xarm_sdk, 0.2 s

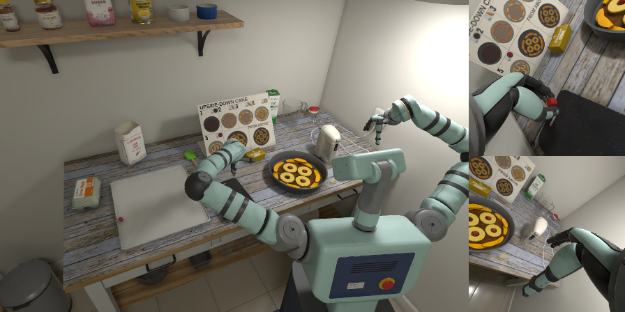R 470 -198 342, 0 0 -100, 100 0 0, 81, tips 13 -10 103, 18 89 104, 3 90 105. L 536 348 107, -13 0 -99, -99 0 13, 15, tips 13 -26 104, 20 -54 106, 6 -53 105. Base. Camera -413 461 964, 78 -9 -62, -9 -100 4
right.set_servo_cartesian([470.3, -198.1, 342.1, -179.8, 0.1, 90.0])
right.set_gripper_position(850)
right.move_thumb(12.6, -10.4, 103.3)
right.move_index(17.8, 89.0, 104.3)
right.move_middle(3.4, 89.6, 105.3)
left.set_servo_cartesian([535.9, 348.0, 107.4, 172.7, 0.2, -90.3])
left.set_gripper_position(155)
left.move_thumb(12.7, -25.9, 104.4)
left.move_index(19.7, -53.6, 105.6)
left.move_middle(6.2, -52.7, 105.3)
base.move(0.0, 0.0, 0.0)

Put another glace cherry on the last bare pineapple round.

right.set_servo_cartesian([470.4, -198.1, 342.0, -179.7, 0.0, 90.0])
left.set_servo_cartesian([550.7, 298.0, 107.7, 172.7, 0.2, -94.3])
left.set_gripper_position(121)
left.move_thumb(12.6, -28.4, 103.3)
left.move_index(19.4, -52.6, 105.4)
left.move_middle(6.1, -51.7, 105.1)
